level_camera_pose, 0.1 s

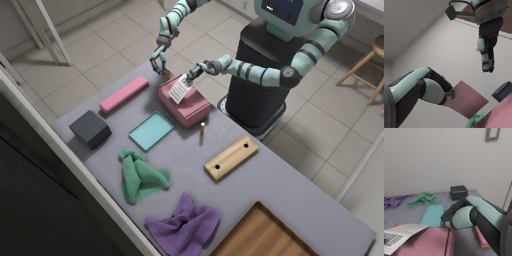R -103 829 774, 36 63 -69, -89 0 -46, 0, tips 13 37 105, 18 45 106, 3 42 106. L 9 824 734, -72 37 -58, 29 93 22, 0, tips 12 -35 103, 17 -44 104, 4 -45 105. Base. Camera 988, 2 86 51, 100 -3 0
R474707444536563431411500454000t500500500i500500500m500500500 L502706433428537442529593522000t500500500i500500500m500500500 B500500500

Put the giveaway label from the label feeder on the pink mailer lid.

Rt500504499i500498499m500499499 L502708433428537441529593523000t501494498i500506497m500503499
